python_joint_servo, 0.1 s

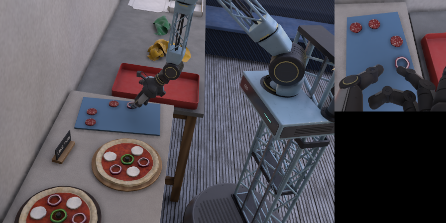R joints 34 48 2 130 -3 -32 87, 584 -314 81, 50 -25 -83, -45 -89 0, 32, tips 0 -29 176, 30 128 154, 0 26 178, -30 -25 119. Torso joints 711. Camera 908 1061 1162, -26 -74 -62, -96 24 12
arm.servo_j([0.597, 0.845, 0.039, 2.273, -0.053, -0.564, 1.516])
arm.gripper.move(0.032)
arm.move_thumb(0.000, -0.029, 0.176)
arm.move_index(0.030, 0.128, 0.154)
arm.move_middle(0.000, 0.026, 0.178)
arm.move_ring(-0.030, -0.025, 0.119)
torso.move(0.711)

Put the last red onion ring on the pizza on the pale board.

arm.servo_j([0.656, 0.867, 0.032, 2.224, -0.117, -0.537, 1.536])
arm.gripper.move(0.031)
arm.move_thumb(0.000, -0.028, 0.176)
arm.move_index(0.030, 0.129, 0.153)
